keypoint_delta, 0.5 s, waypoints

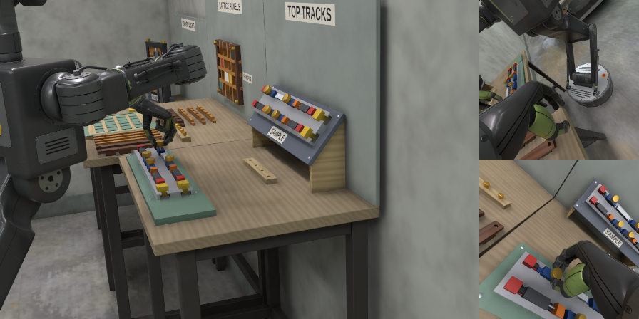R -264 447 1783, 0 100 0, 95 0 31, 17, tips 14 30 124, 23 61 125, 6 62 125, -10 43 56, -22 41 51. L -557 451 1910, 0 100 0, -20 0 98, 30, tips 15 -24 124, 24 -69 125, 6 -70 125, -10 -40 66, -21 -39 60. Base. Camera 516, -2 28 96, 100 6 0

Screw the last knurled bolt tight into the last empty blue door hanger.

R499495500515500507488500492t502511497i499494498m500494498r500500500l500500500 L501500500t500500500i500500500m500500500r500500500l500500500 B500500500
